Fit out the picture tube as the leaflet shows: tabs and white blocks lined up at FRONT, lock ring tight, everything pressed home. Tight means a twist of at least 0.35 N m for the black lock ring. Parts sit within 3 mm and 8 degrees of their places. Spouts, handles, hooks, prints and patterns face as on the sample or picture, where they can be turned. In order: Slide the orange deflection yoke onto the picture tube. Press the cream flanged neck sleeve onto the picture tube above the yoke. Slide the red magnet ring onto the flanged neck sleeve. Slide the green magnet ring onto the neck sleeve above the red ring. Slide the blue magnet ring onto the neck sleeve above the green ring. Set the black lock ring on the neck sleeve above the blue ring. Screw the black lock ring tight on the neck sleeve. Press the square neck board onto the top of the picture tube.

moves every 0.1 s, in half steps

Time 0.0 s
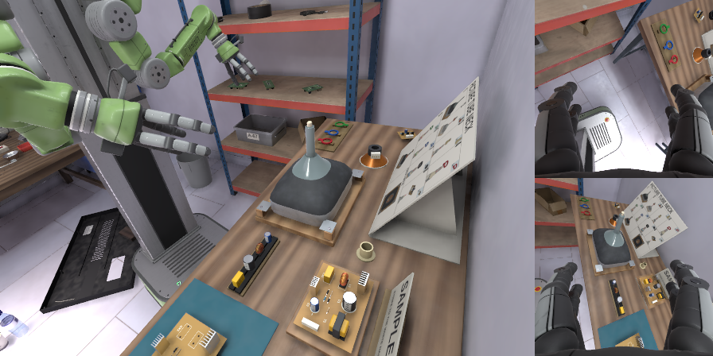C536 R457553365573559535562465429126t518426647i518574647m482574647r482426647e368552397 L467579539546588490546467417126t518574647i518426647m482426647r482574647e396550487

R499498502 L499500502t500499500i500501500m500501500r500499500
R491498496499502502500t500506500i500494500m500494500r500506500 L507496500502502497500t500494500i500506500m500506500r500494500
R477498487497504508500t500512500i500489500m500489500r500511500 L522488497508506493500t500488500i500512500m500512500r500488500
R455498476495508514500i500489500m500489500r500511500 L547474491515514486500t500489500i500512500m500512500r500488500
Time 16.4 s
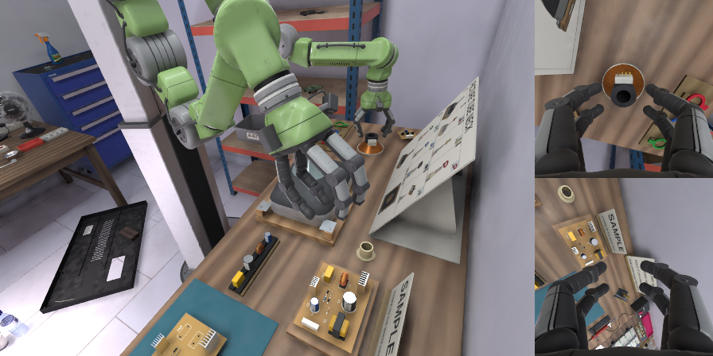C536 R515563325535585460557447438047t518469646i518531647m482531647r482469647e453558396 L576619470499600501402499519059t518537646i518462647m482462647r482538647e506542496

L499528502t500495500i500505500m500505500r500495500
L498512503t500495500i500505500m500505500r500495500
Lt500495500i500505500m500505500r500495500
Lt500495500i500505500m500506500r500495500
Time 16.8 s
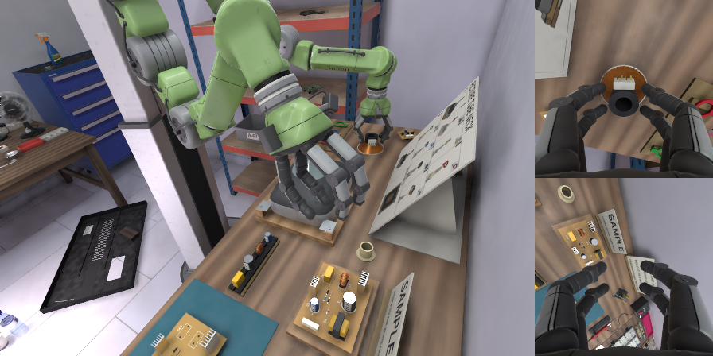C536 R515563325535585460557447438047t518469646i518531647m482531647r482469647e453558396 L576624470500600501402499519047t518531647i518468647m482468647r482532647e506543496

Lt500495500i500506500m500506500r500495500
Lt500495500i500506500m500506500r500495500
Lt500495500i500506500m500506500r500495500
Lt500495500i500506500m500506500r500495500
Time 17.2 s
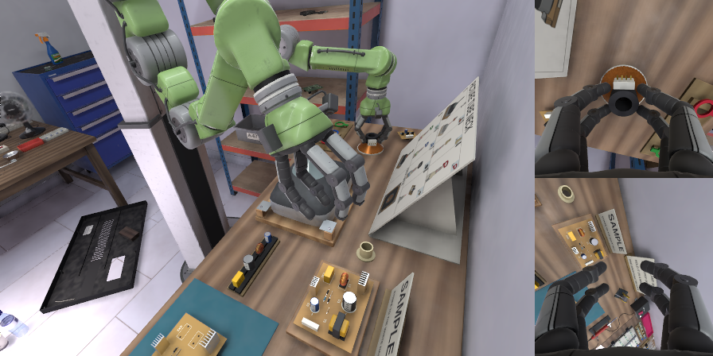C536 R515563325535585460557447438047t518469646i518531647m482531647r482469647e453558396 L577624470500600501402500519034t518525647i518474647m482474647r482527647e506543496

Lt500495500i500506500m500506500r500495500
Lt500495500i500506500m500506500r500495500
Lt500495500i500506500m500506500r500495500
Lt500501500i500501500m500502500r500495500
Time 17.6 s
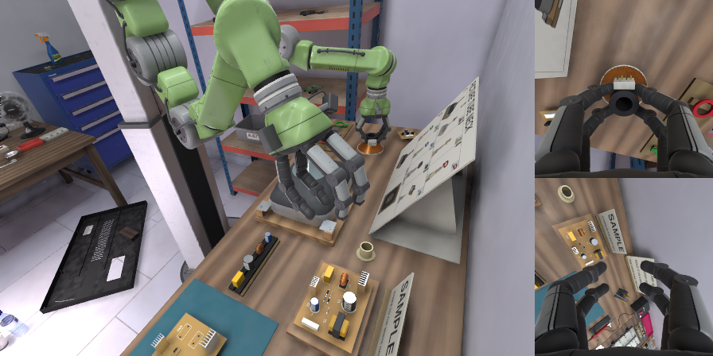C536 R515563325535585460557447438047t518469646i518531647m482531647r482469647e453558396 L577623470500600501402500519025t518520647i518479647m482480647r482521647e506543496

Lm500501499r500494499
Lt500494498i500508497m500508497r500494498
Lt500487496i500517493m500517493r500485494
Lt500485495i500521492m500521492r500482493
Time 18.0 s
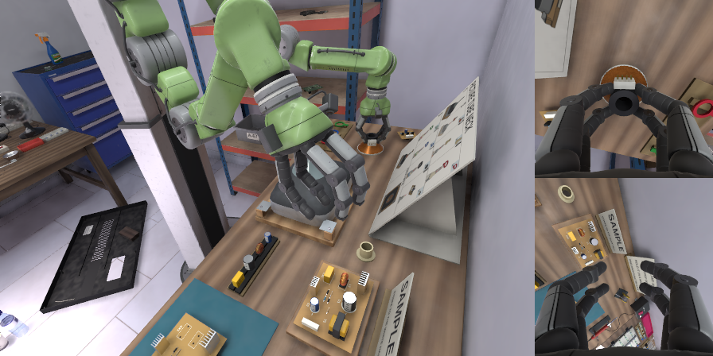C536 R515563325535585460557447438047t518469646i518531647m482531647r482469647e453558396 L576624470500600501402500519023t518520647i518480647m482482646r482519646e506543496

Lm500519493
L499496502r500483493
L497480500498502499500t500486495i500520492m500518493
L497460500498508499500r500482493
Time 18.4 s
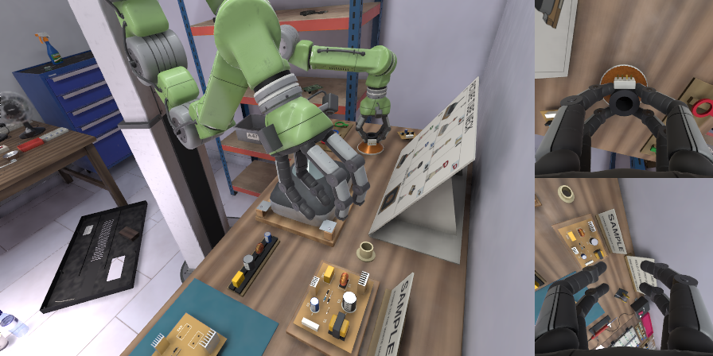C536 R515563325535585460557447438047t518469646i518531647m482531647r482469647e453558396 L577622470500600500402500520022t519519647i518481646m482483646r482518646e505543497

L494436498500522500500t500485495i500521492m500519493e492498501
L489414492500536500500t500484494i500522491m500520492r500480492e491496498
L481400483502546501500t499482493i500525490m500522491r500478491
L474394475502550501500t499482492i500526489m500523490r500477490
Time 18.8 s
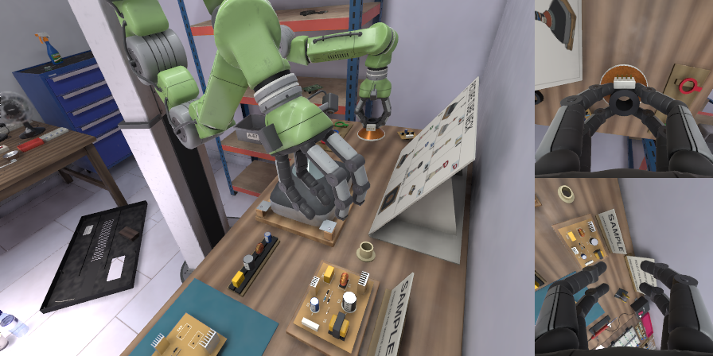C536 R515563325535585460557447438047t518469646i518531647m482531647r482469647e453558396 L575605468501600500409501542021t519519647i518481646m482484646r482517646e502542497

L467402467500550503500
L461410463500548503500
L455420456502548501500
L451424452500546500500
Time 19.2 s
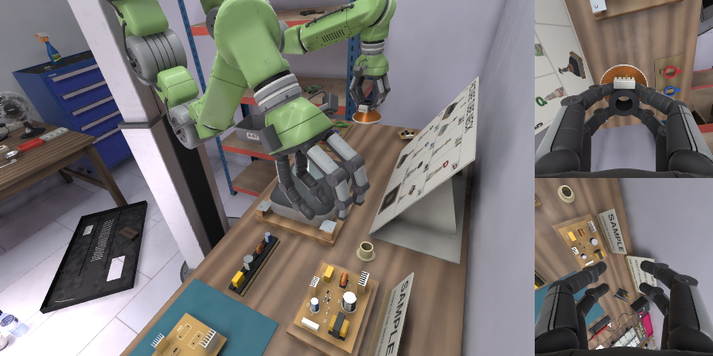C536 R515563325535585460557447438047t518469646i518531647m482531647r482469647e453558396 L567586460501600501430500572021t519519646i518481646m482483646r482517646e498538494

L447430447499546502500
L442434444500548503500
Re501502498 L440438440502548501500e479458474
Re501504498 L437442437502548501500e475448476
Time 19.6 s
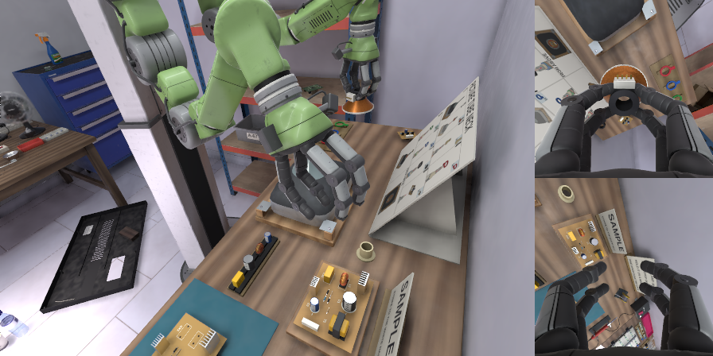C536 R515563325535585460557447438047t518469646i518531647m482531647r482469647e453558396 L555572447501600500459500591021t519519646i518481646m482483646r482517646e493531489

Re501504498 L436448436500548503500e475444476
Re501504498 L434454438500546503500e477446477
Re501504498 L438458440499544502500e477454477
L441462442499540502500
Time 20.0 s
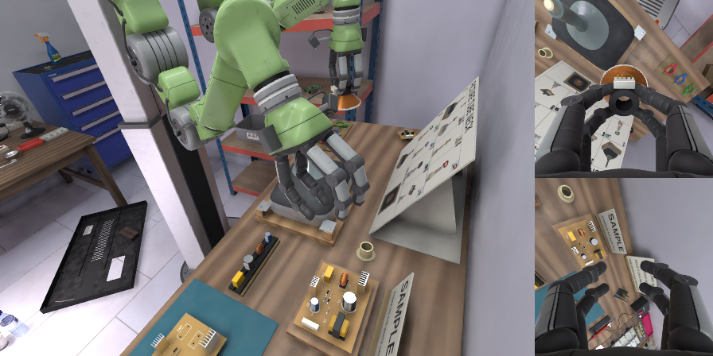C536 R515563325535585460557447438047t518469646i518531647m482531647r482469647e453559396 L542562433501600501493499600021t519519646i518481646m482483646r482517646e487520484

L441466442499540502500
L440468440500542500500
L437472437500542500500
L434478438499542502500
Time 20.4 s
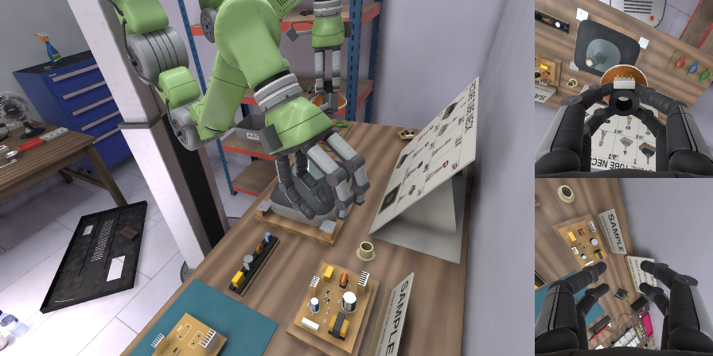C536 R515563325535585460557447438047t518469646i518531647m482531647r482469647e453559396 L529555420501600501523499597021t519519646i518481646m482483646r482517646e483516478

Re501502498 L436488439499542502500e483480467
L442502444500540500500e484486468
L461526463500528500500e487508480
L479546484499516502500
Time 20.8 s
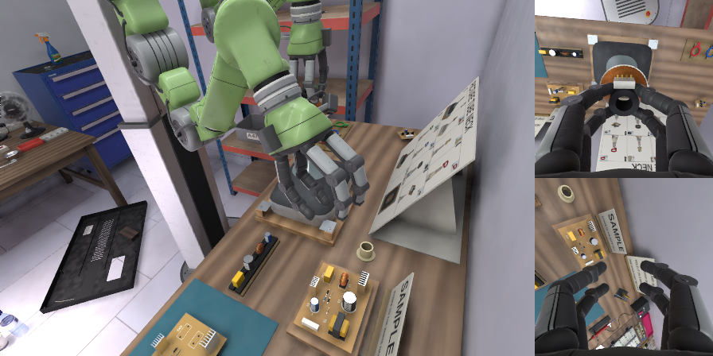C536 R515563325535585460557447438047t518469646i518531647m482531647r482469647e453559395 L517556408501600501549499587021t519519646i518481646m482483646r482517646e479514472

L491548498
L498538503498502499500
L499520504t500482492r500479491
L498504503
